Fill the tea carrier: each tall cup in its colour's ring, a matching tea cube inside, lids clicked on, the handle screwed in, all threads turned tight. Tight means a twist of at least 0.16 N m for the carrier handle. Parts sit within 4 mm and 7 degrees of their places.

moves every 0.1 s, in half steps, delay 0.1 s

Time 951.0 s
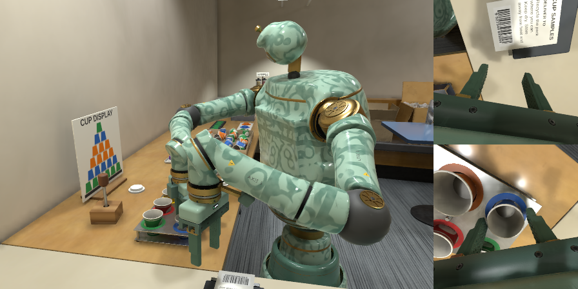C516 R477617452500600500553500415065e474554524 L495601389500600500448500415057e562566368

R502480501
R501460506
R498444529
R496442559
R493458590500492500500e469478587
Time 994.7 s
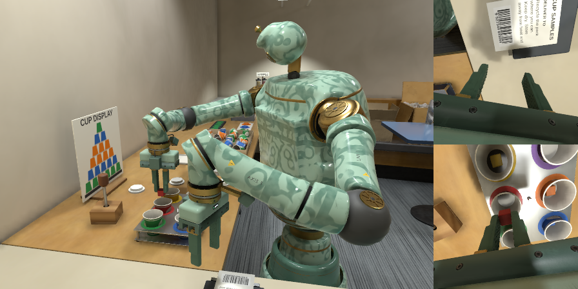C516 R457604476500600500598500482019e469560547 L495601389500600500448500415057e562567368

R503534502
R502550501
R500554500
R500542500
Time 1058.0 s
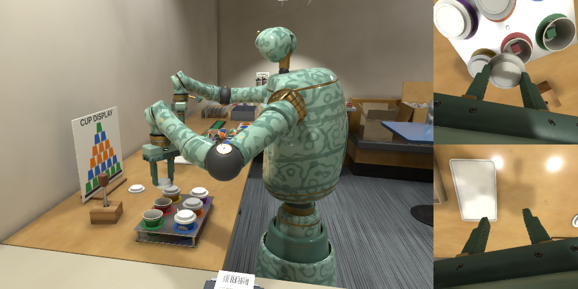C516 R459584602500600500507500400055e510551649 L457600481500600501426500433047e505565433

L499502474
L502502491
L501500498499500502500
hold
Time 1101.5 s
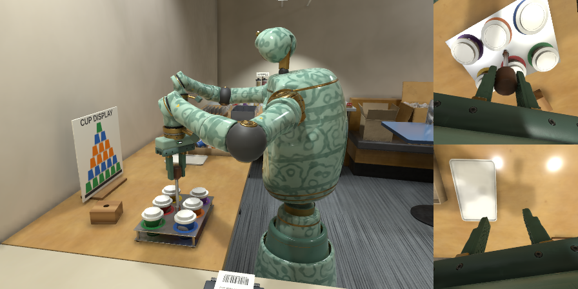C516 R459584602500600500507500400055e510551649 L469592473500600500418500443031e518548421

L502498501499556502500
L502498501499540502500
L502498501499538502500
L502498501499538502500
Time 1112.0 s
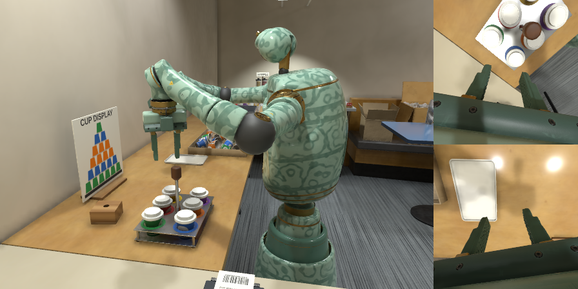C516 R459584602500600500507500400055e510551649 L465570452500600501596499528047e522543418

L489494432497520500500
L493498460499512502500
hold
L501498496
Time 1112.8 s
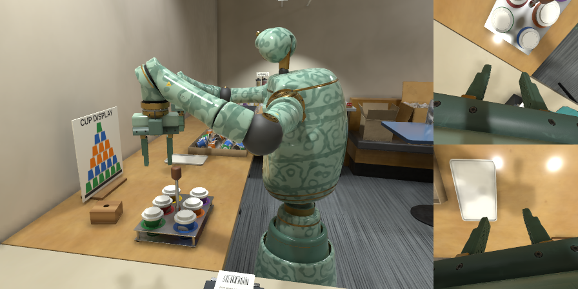C516 R459584602500600500507500400055e510551649 L463569439500600500599500515047e526543417

hold
hold
hold
hold
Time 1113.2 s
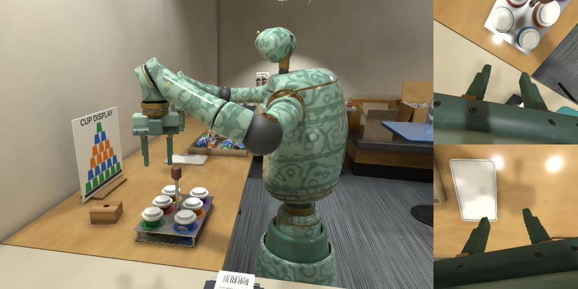C516 R459584602500600500507500400055e510551649 L463569439500600500599500515047e526543417

hold
hold
hold
hold
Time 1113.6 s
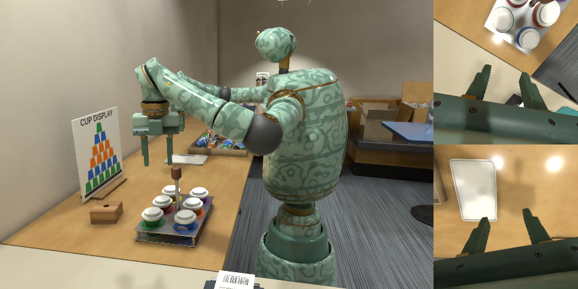C516 R459584602500600500507500400055e510551649 L463569439500600500599500515047e526543417

done
